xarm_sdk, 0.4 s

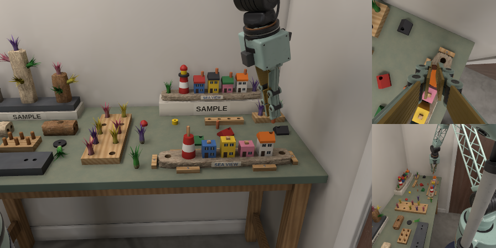R 834 -229 167, 25 -13 -96, -51 -86 -2, 10. Base. Camera 55 -567 544, 67 58 -46, 66 -76 -1
arm.set_servo_cartesian([834.3, -228.6, 166.8, -179.1, -16.3, -30.7])
arm.set_gripper_position(50)
base.move(0.0, 0.0, 0.0)

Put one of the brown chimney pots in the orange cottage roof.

arm.set_servo_cartesian([812.3, -235.4, 155.7, -179.8, -15.5, -36.8])
arm.set_gripper_position(0)
base.move(-0.1, 0.0, 0.0)
